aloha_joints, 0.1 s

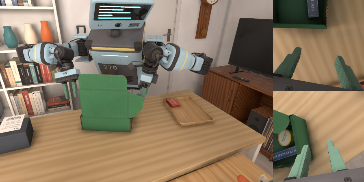R joints 123 46 -81 122 72 -75 77, 525 -127 120, 44 27 -86, 8 -96 -26, 32. L joints 119 51 -70 112 99 -99 -34, 478 218 129, -2 -16 -99, -99 10 0, 65. Torso joints 301. Base. Camera 1199 280 494, -89 -12 -43, -14 99 2
[2.081, 0.893, -1.223, 1.957, 1.724, -1.724, -0.591, 0.59, 2.152, 0.808, -1.421, 2.136, 1.259, -1.309, 1.342, 0.29, 0.301, 0.000, 0.000, 0.000]

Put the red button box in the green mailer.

[2.052, 1.093, -1.180, 2.081, 1.808, -1.752, -0.914, 0.59, 2.155, 0.808, -1.419, 2.138, 1.260, -1.311, 1.342, 0.29, 0.300, 0.000, 0.000, 0.000]
